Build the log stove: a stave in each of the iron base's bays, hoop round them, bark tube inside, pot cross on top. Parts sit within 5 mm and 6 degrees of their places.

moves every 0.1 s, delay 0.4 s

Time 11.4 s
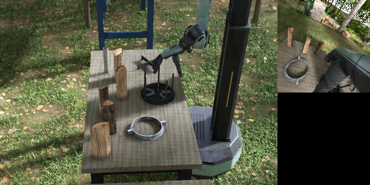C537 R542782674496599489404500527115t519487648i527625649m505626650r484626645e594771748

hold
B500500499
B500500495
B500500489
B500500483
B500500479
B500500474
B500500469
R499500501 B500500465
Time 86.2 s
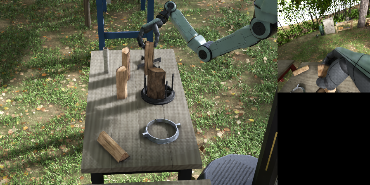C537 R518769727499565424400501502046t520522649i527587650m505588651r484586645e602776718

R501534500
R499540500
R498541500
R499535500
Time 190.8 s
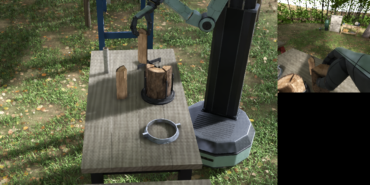C537 R514767760509588453402499479047t520522649i526587650m505591650r483583645e610766789

R538507470499487499500
R530508477500490499500t499529493
R520506484500493500500
R509503492499496500500
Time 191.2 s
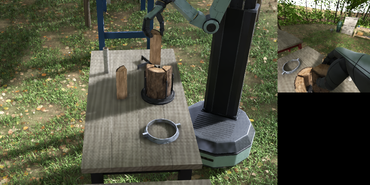C537 R533765746520588457410499457047t520522649i526587650m505591650r483583645e618768785

hold
R500499501
hold
hold
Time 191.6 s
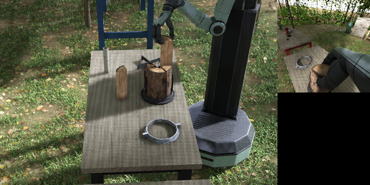C537 R545768737525588460416499446047t520522649i526587650m505591650r483583645e624769784

hold
hold
R501499500
hold
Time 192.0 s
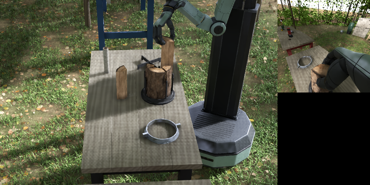C537 R545768737526588459416499445047t520522649i526587650m505591650r483583645e624769784

hold
R500498500
hold
R498501498
R495505495501500500500
R494514495
R497526497
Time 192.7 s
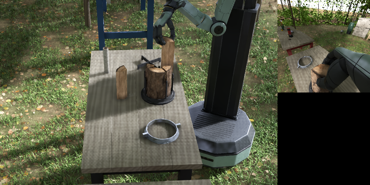C537 R545768737526588459416499445047t520522649i526587650m505591650r483583645e624769784

R501536500
R502540501
R502539502
R501534501
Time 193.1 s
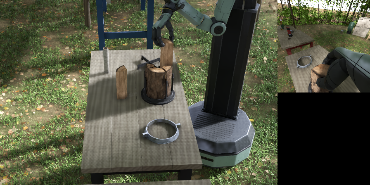C537 R543774735526588460416500445047t519522649i526587650m505591650r483583645e626770784

R500528501
R501522501
R501517501
R500515500
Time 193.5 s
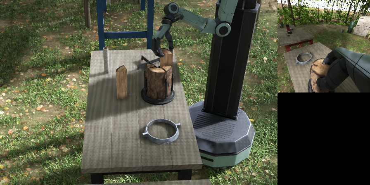C537 R544791735526588460416500445047t519522649i526587650m505591650r483583645e633771784

R499514499
R499512499t499529493i501485497r501496499
R499508500
R500502500
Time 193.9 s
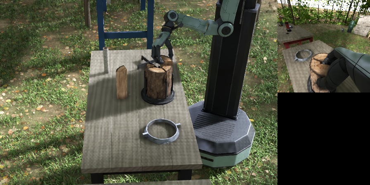C537 R544801735526588460416500445047t519522649i526587650m505591650r483583645e636771785

hold
hold
hold
hold
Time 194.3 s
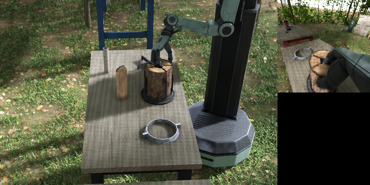C537 R543806735526588460416500445047t519522649i528587650m505591650r484583645e636771785

R500501500t499522496i500489498m501490498r500498500
Rt500507499i500496499m500497499r500499500
Rt500499500i500501500m500501500r500501500
hold
Ri500501500m500501500r500501500
R501500500t499500500i500501500m500501500r500501500
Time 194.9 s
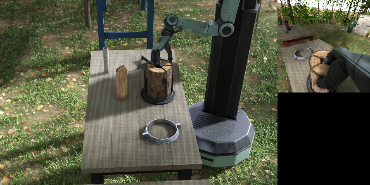C537 R543806735526588460416500445048t519522649i528587650m505591650r484584645e636771785

Rt500497500i500503500m500503500r500504500
Rt500493500i500507500m500506500r500508500
Rt500491500i499511500m500509500r500516500
Rt500492500i499510500r500514500
Rt500496500m500504499
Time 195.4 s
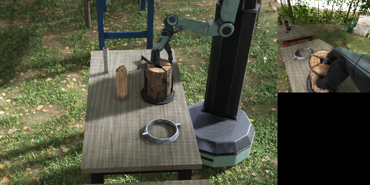C537 R543806735526588460416500445052t519520649i528590650m505593650r484585645e636771785

Ri500502500m500500499
hold
hold
R500498500
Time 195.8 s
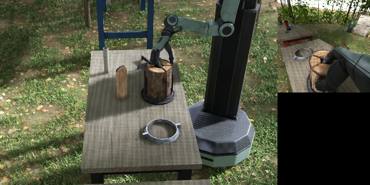C537 R544806735526588460416500445071t519511649i527601650m505602650r484601645e636771785

R498489502
R497478505
R496470507
R491467506500502500500
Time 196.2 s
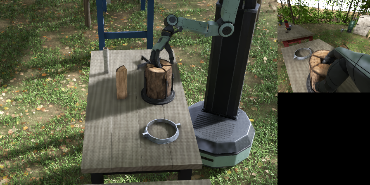C537 R544806735526588460416500445072t519510649i527602650m505601649r484602645e636771785

R475477501500511500500
R460490495499521499500
R453498491499526499500
R451503489500527500500
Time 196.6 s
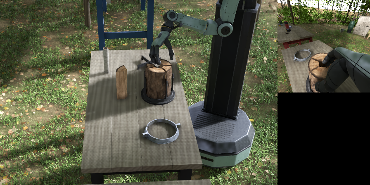C537 R542796737525588460416499446072t519510649i527602650m505601649r484602645e632771785

R451505488500528501500
R451505488499528501500
R451506488499528501500
R451506488500528501500
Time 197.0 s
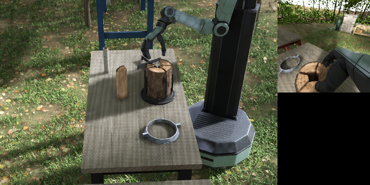C537 R524791735513587453403501475072t519510649i527602650m505601649r484602645e625770783

R453505487500527501500
R457505488500525502500
R467504491500520502500
R478502493500513501500
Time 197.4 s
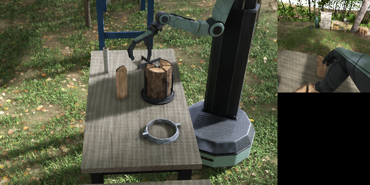C537 R501794730493587451401501517072t519510649i527602650m505601649r484602645e614767777

R489501496501507501500
hold
R500501500500500500500
hold
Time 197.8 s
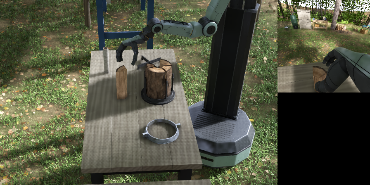C537 R483795726476586456412500548072t519510649i527602650m505601649r484602645e604762770

R500500500
R500501500
R499509499
R498517497
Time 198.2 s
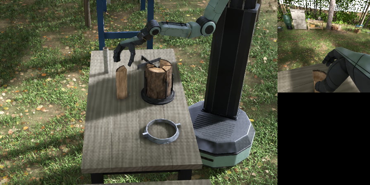C537 R481796725474586457414500551072t519510649i527602650m505601649r484602645e603762769

R498521495
R498523495
R498520496
R498515497
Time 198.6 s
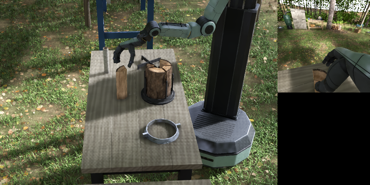C537 R481800724474587457414500551072t519510649i527602650m505601649r484602645e603762769

R499508498
hold
hold
hold
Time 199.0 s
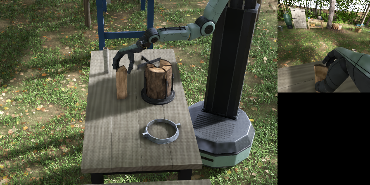C537 R480808722474586457414500551072t519510649i527602650m505601649r484602645e602761768

hold
Rt500504500i500496500m500497500r500496500
Rt500507500i500493500m500493500r500493500
Rt500510500i500490500m500490500r500490500
Rt500511500i500489500m500489500r500489500
Rt500510500i500489500m500489500r500489500
Rt500510500i500494500m500491500r500494500
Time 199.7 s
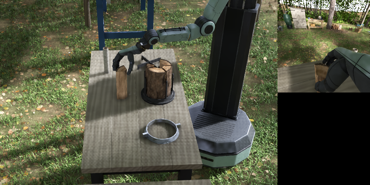C537 R480809722474586457414500551069t519512649i527600650m505600649r484601645e602761768

Rt500502500i500498500m500500499r500496500
Rt501514497i500493498m500498498
Rt502525494i500487497m500495498
Rt502528493i500484496m500492498
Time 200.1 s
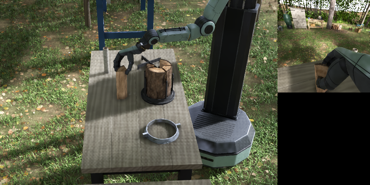C537 R480809722474586457414500551048t519521649i527589650m505589650r484587645e602761768

R501494501t502528493i500482496m501489498r500499500
R502483503500501500500t502528493i499481496r500496499
R506470508500503500500
R515460515500506500500
R521457521501507500500
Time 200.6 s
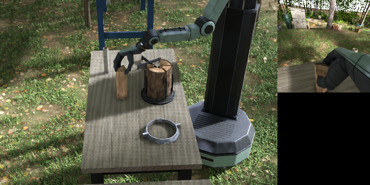C537 R480809722475587457414500551046t519524648i527589650m505589649r484586645e602761768

R523456524501508500500
R523458525500509500500
R523459524500509499500
R525460523500509499500
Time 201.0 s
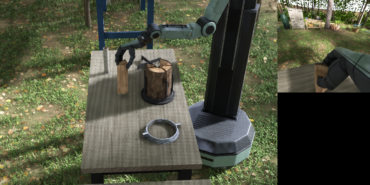C537 R484795727472587459418500557045t519523649i527588650m505588650r484584645e607763770

R529462523500509500500
R536468520501510500500
R543477514501511499500
R547490503500511499500
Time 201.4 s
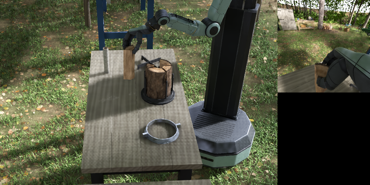C537 R494777738466587463426500567045t519523649i527588650m505588650r484584645e612765772

R546501492500511499500
R538506486501509499500
R525507485501506499500
R514505489500503499500
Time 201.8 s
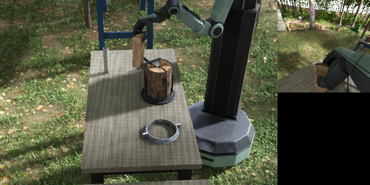C537 R511765746461587469438500578045t519523649i527588650m505588650r484584645e620768773

hold
hold
R500499500500500500500
R501499500
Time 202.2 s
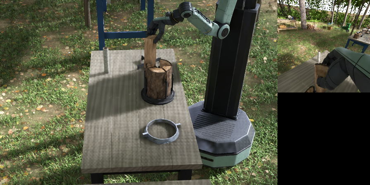C537 R525768740458587475447499585045t519523649i527588650m505588650r484584645e626769773

hold
R502501498
R504505493500500499500
R504515493
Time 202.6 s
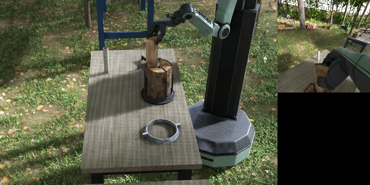C537 R526768740458587475448500585045t519523649i527588650m505588650r484584645e626769773

R502527497
R500536500
R500541502
R500539502
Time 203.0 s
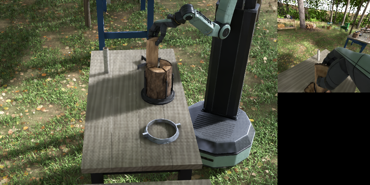C537 R527770738459587475448500585045t519523649i527588650m505588650r484584645e627769773

R500534501500501500500
R501528501
R501521500
R501517500
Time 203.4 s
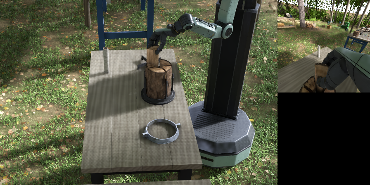C537 R527787738459588475448500585045t519523649i527588650m505588650r484584645e633771778

R501516500
R501514500
R501512499
R501508499
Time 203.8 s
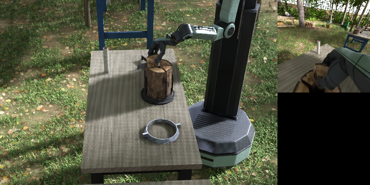C537 R527799738459588475449500586045t519523649i527588650m505588650r484584645e636771779

hold
R501501500
hold
hold
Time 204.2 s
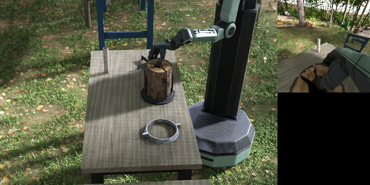C537 R527806737459588475448500586045t519523649i527588650m505588650r484584645e636771780

R500499500
hold
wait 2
R500499500
hold
